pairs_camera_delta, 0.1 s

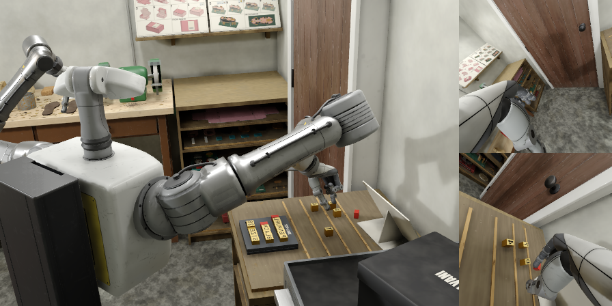R 304 150 1511, 34 93 14, 60 -34 73, 15, tips 15 28 134, 16 73 135, 7 47 76, -11 43 71. L -503 -163 1689, 5 92 39, -64 33 -70, 104, tips 9 10 133, 25 -112 135, 6 -113 135, -11 -113 131. Camera 823, -5 -92 -39

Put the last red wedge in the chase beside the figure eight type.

R: position x=+56 y=-3 z=+12 rotation rx=-3.2 ry=-9.1 rz=-10.0 grip=-1 thumb thumb_x=+0 thumb_y=+0 thumb_z=+0 index index_x=+0 index_y=+0 index_z=+0 middle middle_x=+0 middle_y=+0 middle_z=+1 ring ring_x=+0 ring_y=+0 ring_z=+0 | L: position x=+0 y=+0 z=+0
